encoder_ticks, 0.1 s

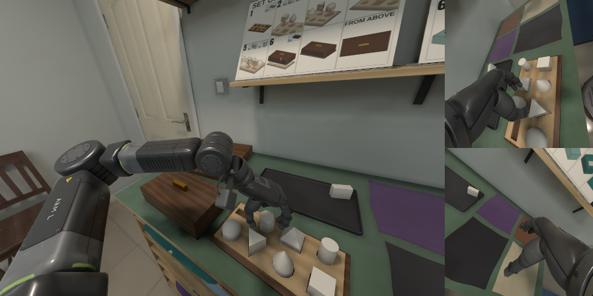R joints 140 65 -82 105 -86 100 -140, 441 -319 284, 0 0 -100, 100 0 0, 96, tips 15 -12 123, 21 106 124, 4 106 125, -13 107 122, -28 104 102. L joints 128 59 -100 126 103 -57 11, 412 129 99, 1 1 -100, -54 84 0, 51, tips 15 -14 124, 24 -80 125, 6 -80 125, -10 -40 66, -21 -39 59. Torso joints 177. Base. Head 34 17. Camera 161 53 430, 72 54 -43, 56 -82 -10
3643,2785,1117,3239,1072,3190,459,96,15,-12,123,21,106,124,4,106,125,-13,107,122,-28,104,102,3501,2715,912,3477,3216,1401,2168,51,15,-14,124,24,-80,125,6,-80,125,-10,-40,66,-21,-39,59,177,0,0,2048,2440,2244

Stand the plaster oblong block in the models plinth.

3642,2786,1116,3239,1072,3189,459,96,15,-12,123,21,106,124,4,106,125,-13,107,122,-28,104,102,3504,2680,898,3455,3174,1414,2241,51,15,-13,124,24,-80,125,6,-80,125,-10,-40,66,-22,-39,59,177,0,0,2048,2441,2244
